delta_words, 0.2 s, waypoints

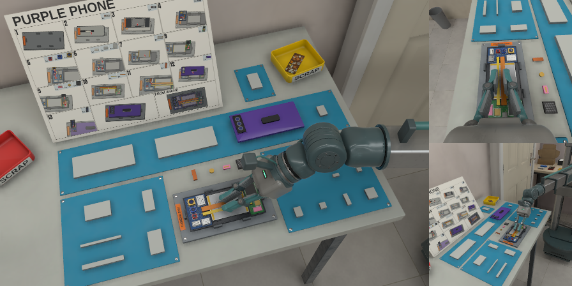R 3 780 342, -77 61 -19, -24 0 97, 10. Base. Camera 813, -3 85 53, 100 4 0

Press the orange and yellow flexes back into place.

R down 11 tipright 1 open 1 B500500500
